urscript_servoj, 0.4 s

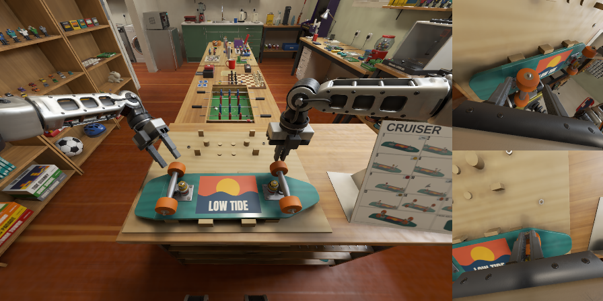R joints 98 41 -106 100 -86 78 57, 453 -175 111, 0 1 -100, 0 -100 -1, 10. L joints 89 40 -110 67 -37 88 5, 445 182 109, -48 -56 -67, -2 -77 64, 63. Torso joints 458. Base. Head 0 45. Camera 121 0 473, 71 0 -71, 0 -100 0
servoj([1.7083, 0.7194, -1.8573, 1.7447, -1.4962, 1.3545, 1.0004]) # right
rq_move(233) # right
servoj([1.5593, 0.6940, -1.9237, 1.1640, -0.6384, 1.5343, 0.0903]) # left
rq_move(110) # left
set_torso([0.458])
set_base([0.000, 0.000, 0.0000])
set_head([-0.0019, 0.7859])

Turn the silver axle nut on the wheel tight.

servoj([1.6897, 0.7208, -1.8649, 1.7401, -1.5126, 1.3373, 0.9973]) # right
rq_move(255) # right
set_head([-0.0042, 0.7844])
